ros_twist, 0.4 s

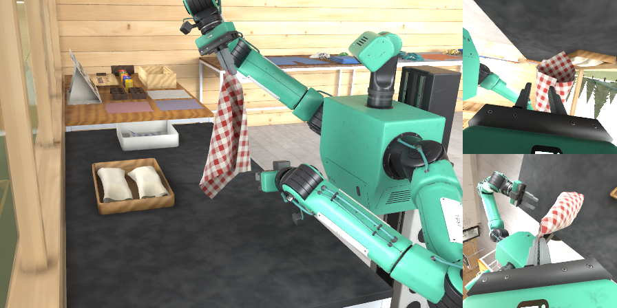R 491 -79 437, -32 38 -87, 55 -67 -50, 2. L 444 91 190, -1 -96 -28, 100 -2 0, 36. Base. Camera 921 1135 649, -32 -89 -33, -94 33 2

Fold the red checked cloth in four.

right_twist: {linear: {x: 0.000, y: 0.000, z: 0.000}, angular: {x: 0.00, y: 0.00, z: 0.00}}
right_gripper: {position: 0.000}
left_twist: {linear: {x: 0.000, y: 0.000, z: 0.000}, angular: {x: 0.00, y: 0.00, z: 0.00}}
left_gripper: {position: 0.036}
cmd_vel: {linear: {x: 0.000, y: 0.000}, angular: {z: 0.000}}
